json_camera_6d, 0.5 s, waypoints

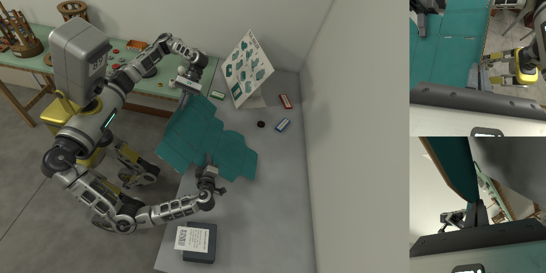R 13 86 937, 5 -68 73, -44 64 62, 2. L -102 -124 934, -38 91 14, -92 -39 5, 3. Base. Camera 907, 7 -61 -79
{"right": {"position": [0.013, 0.086, 0.937], "rotation": [0.895, 0.355, 0.269, -0.443, 0.644, 0.624], "gripper": 0.002}, "left": {"position": [-0.102, -0.124, 0.934], "rotation": [-0.098, 0.109, -0.989, -0.918, -0.393, 0.047], "gripper": 0.003}, "base": [0.000, 0.000, 0.000]}

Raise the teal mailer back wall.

{"right": {"position": [0.041, 0.084, 0.948], "rotation": [0.996, -0.066, -0.063, 0.091, 0.782, 0.616], "gripper": 0.000}, "left": {"position": [-0.096, -0.093, 0.964], "rotation": [-0.108, 0.168, -0.980, -0.930, -0.366, 0.040], "gripper": 0.000}, "base": [0.000, 0.000, 0.000]}
